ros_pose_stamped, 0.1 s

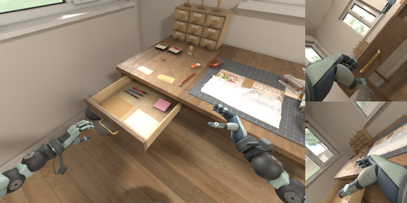R 410 -269 199, 60 80 7, 80 -60 -2, 81, tips 13 -10 103, 18 89 104, 3 90 105, -11 90 102. L 487 230 51, 52 -52 -68, -47 49 -74, 41, tips 13 -12 104, 18 -66 105, 3 -65 105, -10 -66 102. Camera 132 -9 588, 69 -8 -72, -12 -99 0
right_pose: {position: {x: 0.4096, y: -0.2690, z: 0.1991}, orientation: {x: -0.612, y: -0.301, z: -0.651, w: 0.334}}
right_gripper: {position: 0.0806}
right_thumb: {thumb_x: 0.0125, thumb_y: -0.0103, thumb_z: 0.1033}
right_index: {index_x: 0.0178, index_y: 0.0890, index_z: 0.1043}
right_middle: {middle_x: 0.0033, middle_y: 0.0896, middle_z: 0.1053}
right_ring: {ring_x: -0.0106, ring_y: 0.0899, ring_z: 0.1022}
left_pose: {position: {x: 0.4871, y: 0.2296, z: 0.0509}, orientation: {x: -0.343, y: 0.849, z: -0.371, w: 0.154}}
left_gripper: {position: 0.0410}
left_thumb: {thumb_x: 0.0129, thumb_y: -0.0119, thumb_z: 0.1042}
left_index: {index_x: 0.0178, index_y: -0.0656, index_z: 0.1053}
left_middle: {middle_x: 0.0034, middle_y: -0.0654, middle_z: 0.1053}
left_ring: {ring_x: -0.0104, ring_y: -0.0659, ring_z: 0.1020}

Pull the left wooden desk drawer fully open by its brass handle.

left_pose: {position: {x: 0.4865, y: 0.2334, z: 0.0516}, orientation: {x: -0.343, y: 0.849, z: -0.370, w: 0.155}}
left_gripper: {position: 0.0439}
left_thumb: {thumb_x: 0.0131, thumb_y: -0.0105, thumb_z: 0.1042}
left_index: {index_x: 0.0175, index_y: -0.0675, index_z: 0.1054}
left_middle: {middle_x: 0.0037, middle_y: -0.0676, middle_z: 0.1056}
left_ring: {ring_x: -0.0105, ring_y: -0.0682, ring_z: 0.1024}
